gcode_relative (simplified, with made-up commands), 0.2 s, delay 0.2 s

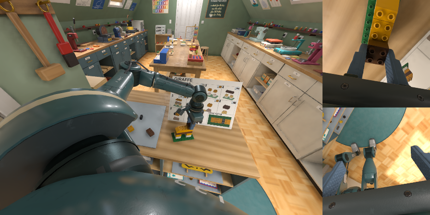R 378 -264 316, 0 0 -100, 0 -100 0, 110. L 455 261 103, 0 0 -100, 50 86 0, 30. Base. Head 50 41. Camera 82 65 573, 48 58 -66, 77 -64 0

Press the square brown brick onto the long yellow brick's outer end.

T2 G91 G1 X0.0 Y0.0 Z-2.1 A0.0 B0.0 C0.0 S0.0
